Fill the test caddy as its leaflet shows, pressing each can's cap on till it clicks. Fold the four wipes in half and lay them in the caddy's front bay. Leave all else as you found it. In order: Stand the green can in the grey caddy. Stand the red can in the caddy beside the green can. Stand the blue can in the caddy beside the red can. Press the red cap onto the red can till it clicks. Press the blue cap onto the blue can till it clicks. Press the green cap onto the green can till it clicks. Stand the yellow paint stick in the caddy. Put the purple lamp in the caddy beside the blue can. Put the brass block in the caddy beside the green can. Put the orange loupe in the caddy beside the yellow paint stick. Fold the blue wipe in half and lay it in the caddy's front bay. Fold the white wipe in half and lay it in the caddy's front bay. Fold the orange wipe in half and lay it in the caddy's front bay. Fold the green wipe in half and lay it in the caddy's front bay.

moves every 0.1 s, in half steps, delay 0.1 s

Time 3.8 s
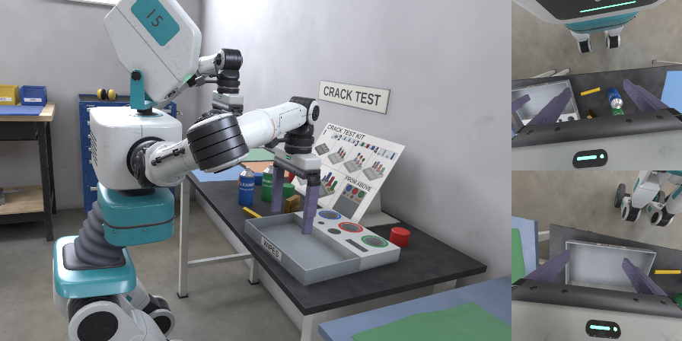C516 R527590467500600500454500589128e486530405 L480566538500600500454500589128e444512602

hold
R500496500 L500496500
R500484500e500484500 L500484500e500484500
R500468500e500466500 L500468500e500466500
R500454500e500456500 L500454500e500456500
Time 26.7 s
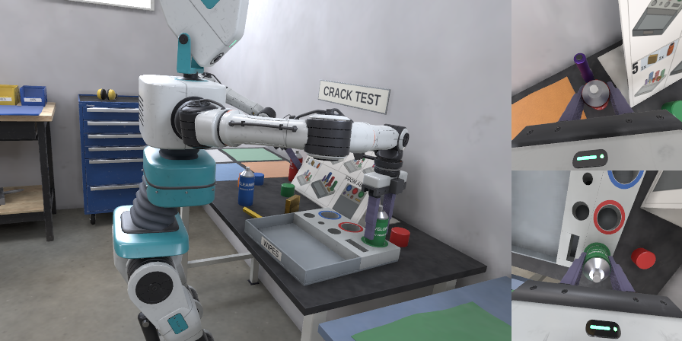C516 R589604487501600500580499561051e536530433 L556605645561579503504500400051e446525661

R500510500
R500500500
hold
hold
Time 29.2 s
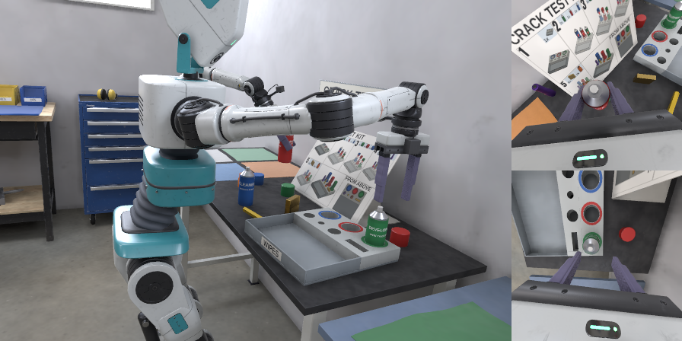C516 R595578485500600500596500527075e538520438 L540573598559579481469500405051e443513659

R522504493500534500500 L525500419500512500500e567472472
R522502493499534498500e504494512 L533502418500512500500e574472465
R522502493499532498500e504492512 L535504419500512500500e574478462
R522500493502532499500 L537504420499510498500e572484459
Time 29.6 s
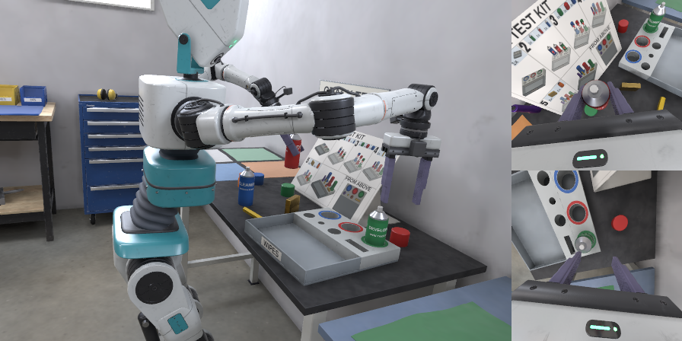C516 R600578484500600500600500501075e539520441 L546574580556579476460500408051e459507651

R522502493500534500500 L537504420499510498500e569490456
R522502493500534500500 L537502420499510498500e567492452
R522502493499534498500 L537504420499510498500e564496449
R522502493499534498500 L537502420499510498500e562500446
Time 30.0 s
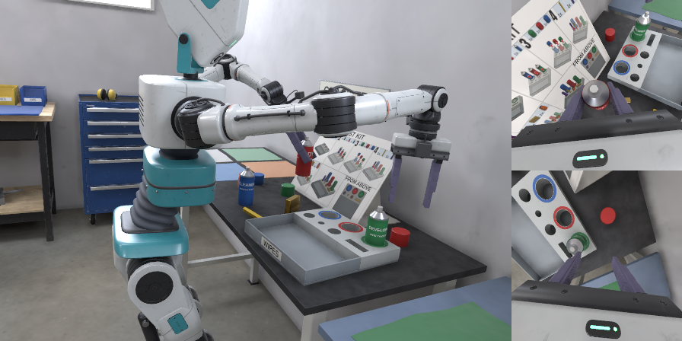C516 R605578482500600500597500475075e541520445 L555575562554579471453500412051e475505641

R521502494500534500500 L537504420500510500500e558502444
R522502493500534500500 L538504422500512500500e555504441
R522502493500532500500 L537504420499512498500
R521502494499532498500 L537502420499510498500
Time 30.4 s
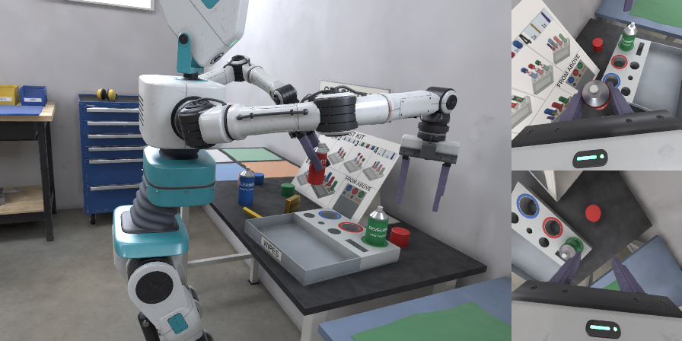C516 R610579481499600500587501451075e543520450 L563577544551579467446500416051e487506628

R519502495499530498500 L537502420499510498500
R518502494502526499500 L537502420500510497500
R512502496500520500500 L535504422500510500500
R509500498499514498500 L537504420500510500500
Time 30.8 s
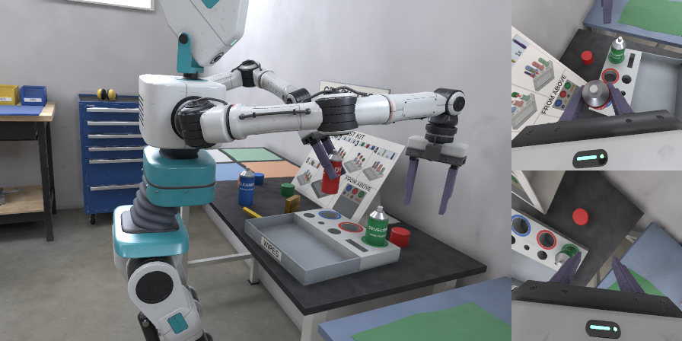C516 R614580479499600500575501434075e544521454 L571578526549579463440500420051e497511613

L538504422499510498500
L536504423499510498500
L532512431500510497500
L527524443500508497500
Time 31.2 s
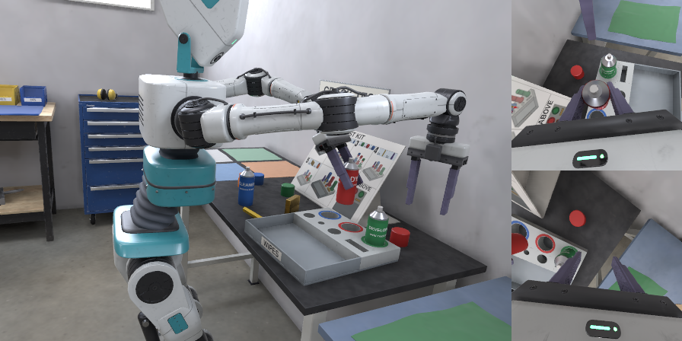C516 R614579479500600500574500432075e544520454 L579580509545579459433500425051e503518597

L518540468
R500500500 L507552489
L503546500
L501532502
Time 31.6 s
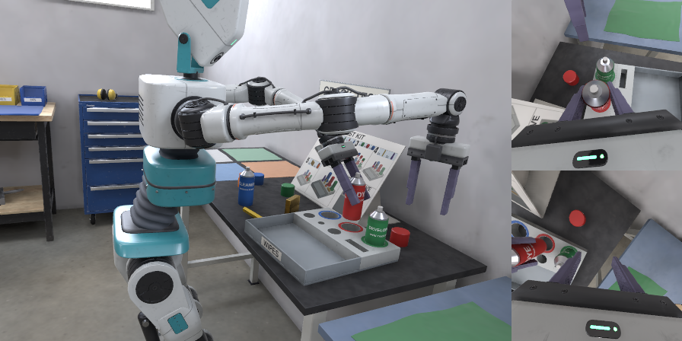C516 R614579479500600500574500432075e544521454 L581589505546579458432500426051e505524592

L500516503
L498506501
hold
L500498500
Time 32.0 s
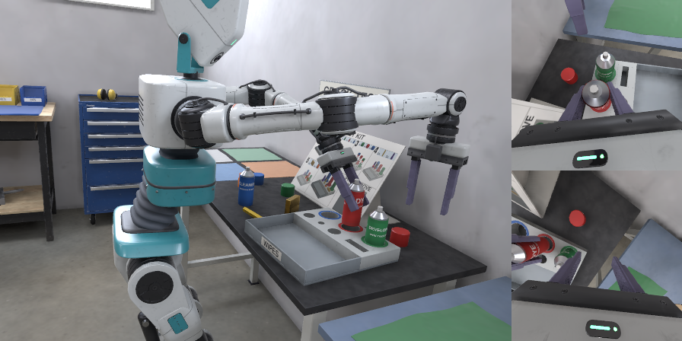C516 R614580479500600500574500432075e544521454 L581592505546579458432500426051e505525592

hold
L500502497
L502506496
L503510498
L500510500
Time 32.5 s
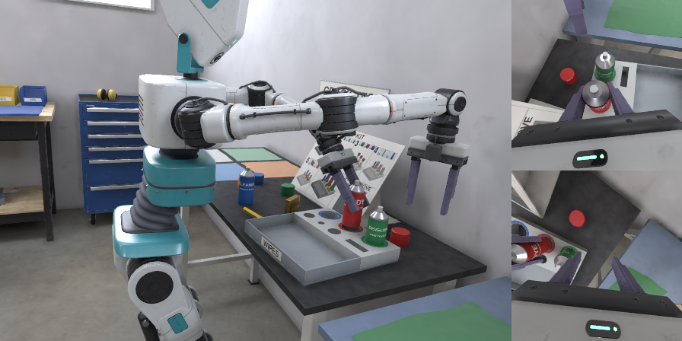C516 R614580479500600500574500432075e544521454 L582593504546579458432500426051e505526591

L498510501
L498510501
L500510500
L500510500
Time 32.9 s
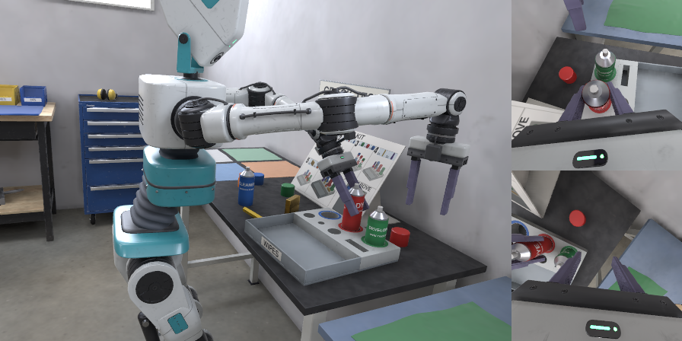C516 R614580479500600500574500432075e544521454 L581596504546579458432500426051e505528590

L500510500
L500510500
L500510500
L500510500e499498498
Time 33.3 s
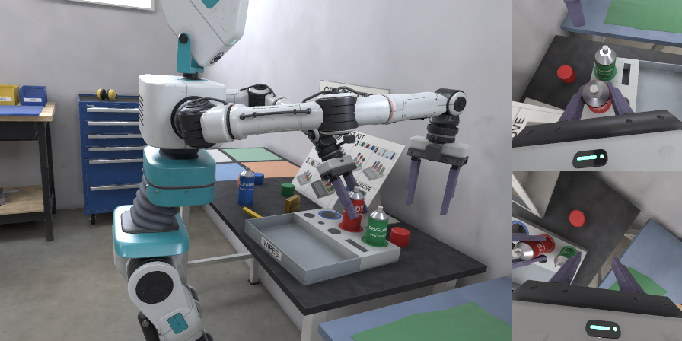C516 R614580479500600500574500432075e544521454 L582598504546579458432500426051e506529590

L500510500
L498510501
L498510501
L500510500
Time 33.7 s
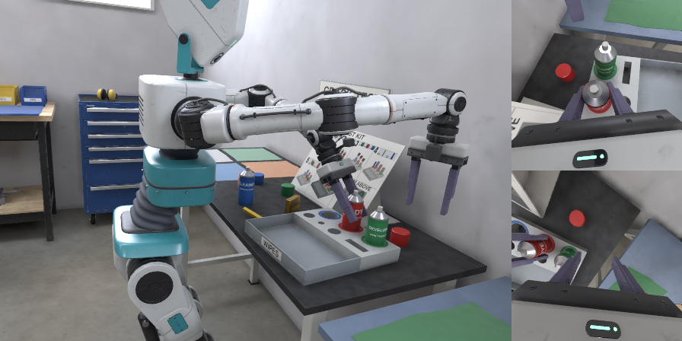C516 R614579479500600500574500432075e544521454 L581601504546579458432500426051e506529590

L500510500
L500510500
L500510500
L500510500
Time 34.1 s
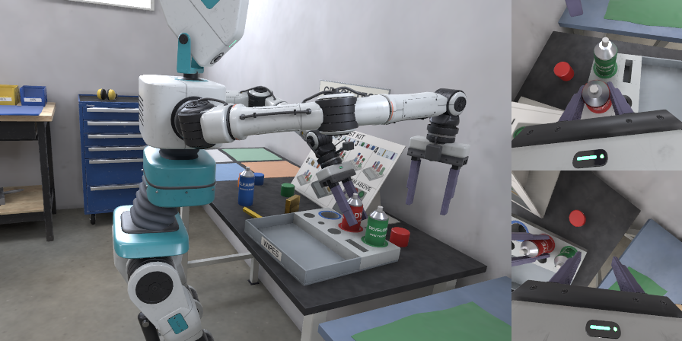C516 R614579479500600500574500432075e544521454 L582603504546579458432500426051e506531589

L500508500
hold
L500500500
hold
